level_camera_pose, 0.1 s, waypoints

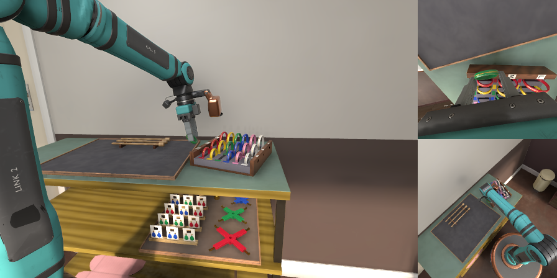R -66 216 833, 17 99 -3, 20 0 98, 50. Camera 314, -1 27 96, 100 3 0
R484554458517599497520500598050

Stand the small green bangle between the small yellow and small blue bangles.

R496553452498600501530500595048
